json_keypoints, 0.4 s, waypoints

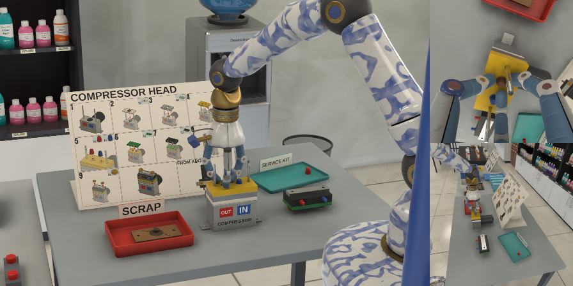R 519 158 121, 1 -1 -100, 90 -43 1, 20, tips 0 -18 146, 16 9 147, -15 9 146. Base. Camera -753 1001 797, 79 -50 -36, -54 -84 1
{"arm": {"points": [517.8, 158.9, 240.7, 501.0, 166.3, 120.5, 537.0, 149.1, 121.0], "thumb": [0.0, -17.7, 146.4], "index": [15.9, 8.9, 146.6], "middle": [-15.4, 9.0, 146.4]}, "base": [0.0, 0.0, 0.000]}

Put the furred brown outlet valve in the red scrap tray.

{"arm": {"points": [518.0, 159.2, 239.5, 505.9, 164.3, 119.3, 532.6, 151.5, 119.7], "thumb": [0.0, -11.1, 146.4], "index": [10.6, 6.2, 146.6], "middle": [-10.4, 5.9, 146.5]}, "base": [-0.1, 0.0, 0.000]}
